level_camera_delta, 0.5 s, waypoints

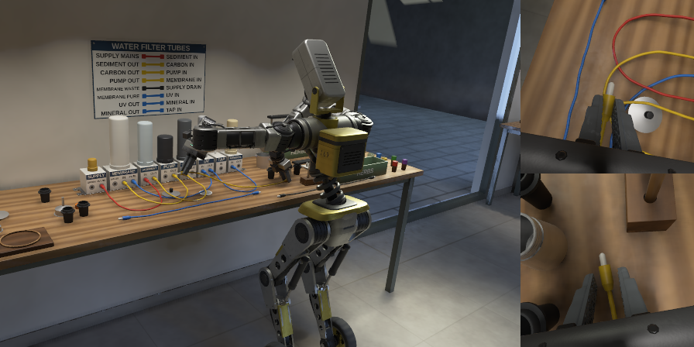R 177 708 2102, 39 87 31, 62 0 -78, 27. L -268 589 1762, -39 87 -32, -63 1 78, 13. Base. Camera 727, 2 31 95, 100 -7 0

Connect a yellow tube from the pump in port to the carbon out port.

R502504502500500500473 L500500500500500500487 B500500500
